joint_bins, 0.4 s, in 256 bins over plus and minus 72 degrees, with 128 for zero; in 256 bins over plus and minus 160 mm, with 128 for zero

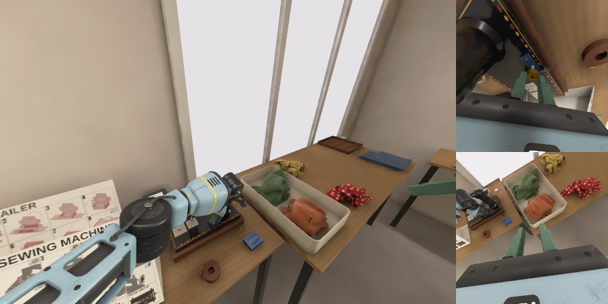R joints 132 96 -89 128 -86 78 22, 376 -409 1249, 66 17 -73, 24 -97 -1, 30. L joints 88 -8 -100 34 -108 88 -56, 583 73 906, 7 37 -93, -98 20 1, 23. Torso joints 508. Base. Camera 118 2 1463, 89 2 -45, 2 -100 0

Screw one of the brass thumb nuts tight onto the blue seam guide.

128 128 128 128 128 128 128 69 126 125 127 122 127 126 126 42 128 128 128 128
